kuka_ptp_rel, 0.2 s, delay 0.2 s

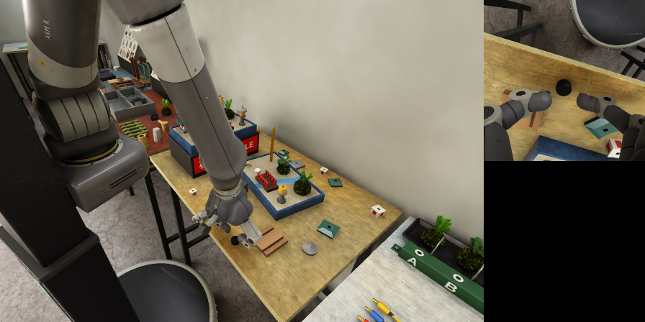R joints 101 33 29 139 -49 15 -119, 190 -332 33, 12 -1 -99, 11 99 0, 31, tips 0 -28 158, 30 124 158, 0 26 160, -30 125 157. Torso joints 782. Base. Camera -175 -585 581, 70 44 -56, 54 -84 0

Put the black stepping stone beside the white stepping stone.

PTP_REL {A1 -2.48, A2 1.01, A3 -2.77, A4 -0.16, A5 -0.95, A6 -2.04, A7 1.98}
GRIP(30.5)
